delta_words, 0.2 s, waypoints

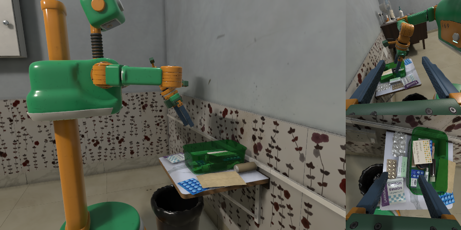R 59 216 933, 48 88 -2, 26 -16 -95, 66. L -69 32 1153, 20 18 -96, -97 15 -18, 80. Camera 858, -1 19 98, 100 3 0

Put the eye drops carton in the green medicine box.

R right 2 down 13 away 4 close 23 L right 0 tipaway 0
